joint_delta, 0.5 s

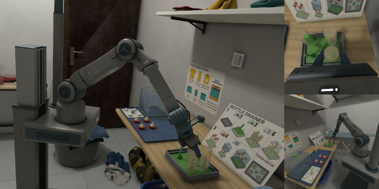R joints 16 45 -12 91 -114 -39 -100, 689 -172 121, 52 27 -81, 43 -90 -2, 46. Torso joints 512. Base. Camera 421 -1071 625, 0 96 -29, 99 4 12

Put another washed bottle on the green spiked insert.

R497503498499497502503520 B500500500
